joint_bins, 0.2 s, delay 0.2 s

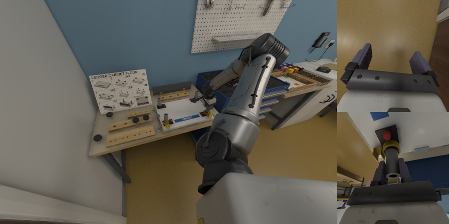R joints 42 133 -108 101 -75 42 -60, -77 -733 942, -25 -9 -96, 34 -94 0, 29. L joints 24 -11 138 48 6 8 140, 75 359 392, -31 43 -84, 93 31 -19, 94. Torso joints 336. Base. Head -85 44. Camera 167 -82 1490, 6 -72 -69, -100 -9 0

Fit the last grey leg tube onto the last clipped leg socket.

128 126 126 128 127 126 130 0 128 128 128 128 128 128 128 255 128 128 128 128 128 128
